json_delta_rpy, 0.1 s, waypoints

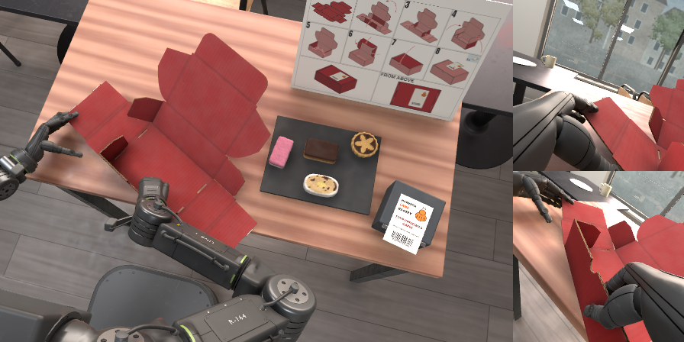R 363 -52 837, -9 21 -97, 96 27 -3, 0, tips 17 34 104, 17 47 107, 4 38 102, -9 37 101, -23 40 92. L 478 166 841, 41 -82 -40, -91 -37 -18, 81, tips 13 10 103, 19 -90 104, 3 -90 105, -10 -90 102, -24 -88 86. Base. Camera 194 -362 1812, 29 8 -95, 23 -97 -1

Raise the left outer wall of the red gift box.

{"right": {"position": {"x": -1.9, "y": 0.9, "z": -4.0}, "rotation": {"roll": 0.2, "pitch": -0.2, "yaw": 0.5}, "grip": 0.01, "thumb": {"thumb_x": -8.1, "thumb_y": 27.0, "thumb_z": -15.0}, "index": {"index_x": -1.0, "index_y": -21.0, "index_z": -9.2}, "middle": {"middle_x": 0.0, "middle_y": -0.7, "middle_z": -0.5}, "ring": {"ring_x": 0.0, "ring_y": 0.2, "ring_z": 0.1}, "little": {"little_x": -0.1, "little_y": -0.5, "little_z": 0.0}}, "left": {"position": {"x": 17.4, "y": -14.1, "z": -11.5}, "rotation": {"roll": 0.2, "pitch": 6.6, "yaw": -18.4}, "thumb": {"thumb_x": 0.4, "thumb_y": -0.1, "thumb_z": 0.4}, "index": {"index_x": -2.5, "index_y": 0.7, "index_z": 0.5}, "middle": {"middle_x": 1.7, "middle_y": 0.0, "middle_z": 0.0}, "ring": {"ring_x": -0.1, "ring_y": -0.2, "ring_z": -0.1}}, "base": {"forward": 0.1, "left": 0.6, "turn_left": 0.0}}
